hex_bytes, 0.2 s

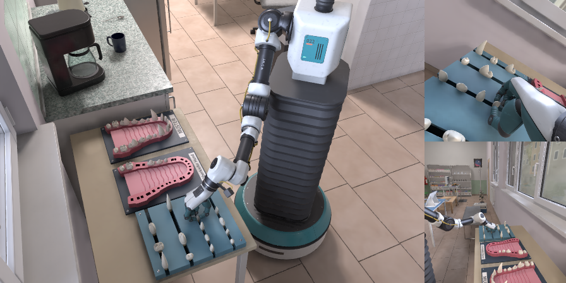R -56 1147 781, 2 98 -18, -93 -5 -37, 2, tips 17 34 106, 18 57 108, 6 44 70, -10 40 62, -21 39 56. Base. Camera 1145, 0 69 72, 100 0 0

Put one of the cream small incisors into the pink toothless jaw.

82480C72A800800800FFB8008008008008008008018017EC8017FF7ED7FA8017EB800800800
